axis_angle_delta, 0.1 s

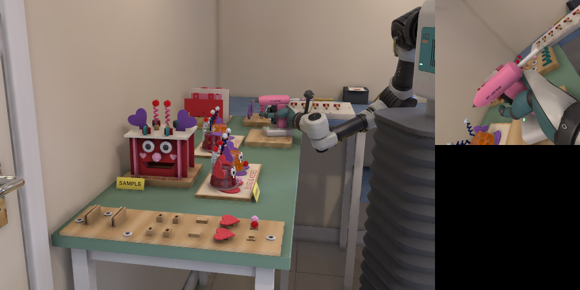R 354 -542 98, 91 -41 -5, -41 -91 10, 2, tips 14 19 125, 19 34 102, 5 37 103, -7 23 74, -18 27 86. Base. Camera 774 1088 434, -14 -95 -27, -99 15 0

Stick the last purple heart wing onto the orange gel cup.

position: 0.0 -0.1 -0.1; rotation: 0.58 -0.80 -0.15 0.7; gripper: 1.6; thumb: 0.0 -0.8 0.0; index: 0.1 1.0 0.7; middle: 0.0 1.0 0.5; ring: -0.1 0.7 0.8; little: -0.5 0.7 0.6
base: 0.0 0.0 0.0
